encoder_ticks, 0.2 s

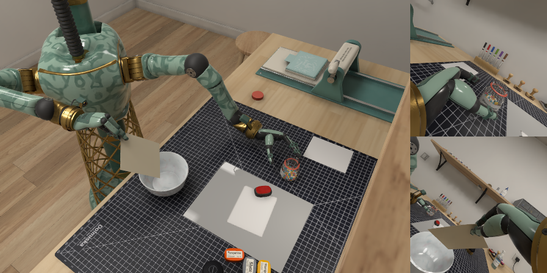R joints 130 19 65 107 3 17 -49, 414 126 960, 32 63 -71, 43 57 70, 0, tips 13 36 105, 15 45 106, 5 38 53. L joints 127 43 -33 86 -12 49 92, 439 576 801, 96 10 -28, 10 -100 0, 74, tips 13 4 105, 17 -82 106, 3 -83 105. Torso joints 494. Camera 994 231 1549, -67 12 -73, 20 98 -1
3526,2267,2789,3264,2078,2245,1487,0,13,36,105,15,45,106,5,38,53,3489,2537,1673,3028,1911,2606,3090,74,13,4,105,17,-82,106,3,-83,105,494

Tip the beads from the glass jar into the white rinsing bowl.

3526,2267,2789,3263,2078,2245,1487,0,13,45,102,16,34,103,5,38,53,3419,2537,1731,2934,1939,2554,3083,67,13,0,105,17,-82,106,3,-78,105,494
